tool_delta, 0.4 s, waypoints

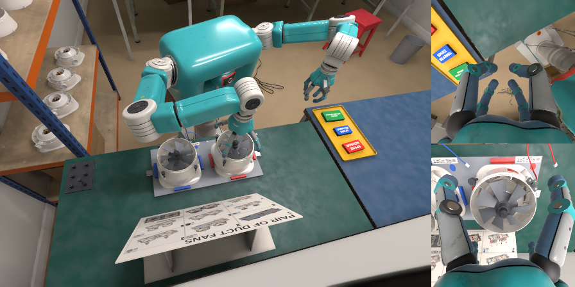R 114 613 415, 1 100 1, 85 0 -53, 126, tips 0 -85 115, 85 0 116, 0 85 115, -85 0 115. L 420 584 612, -1 100 -1, -86 -1 -51, 31, tips 0 22 123, 22 0 123, 0 -22 123, -22 0 123. Base. Camera 764, 5 84 54, 100 -6 0

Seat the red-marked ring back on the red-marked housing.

R500501501500500524500t500499500i500500500m500501500r500500500 L500500501500500500501t500500499i501500500m500500499r500500500 B500500500
